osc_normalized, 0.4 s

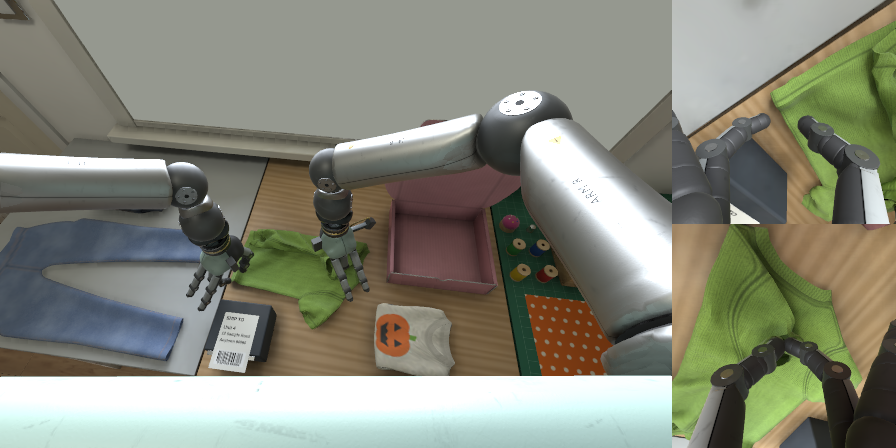R 460 -6 46, -8 -5 -100, -88 -46 10, 0, tips 0 -8 146, 23 99 132, 0 7 148, -23 102 129. L 425 249 52, -2 3 -100, 70 -71 -3, 26, tips 0 23 145, 23 -103 129, 0 -21 147, -23 -101 131. Base. Head 0 57. Camera 125 1 748, 54 0 -84, 0 -100 0

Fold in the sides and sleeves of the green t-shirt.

[-0.005, 0.002, -0.005, -0.003, 0.001, -0.055, 1.00, 0.000, 0.074, -0.046, 0.000, -0.063, 0.054, 0.000, -0.119, -0.071, 0.000, -0.046, 0.039, 0.000, 0.000, 0.000, 0.000, 0.000, 0.000, 0.58, 0.000, 0.000, 0.000, 0.000, 0.000, 0.000, 0.000, 0.000, 0.000, 0.000, 0.000, 0.000, 0.000, 0.000, 0.000, 0.000, 0.000]
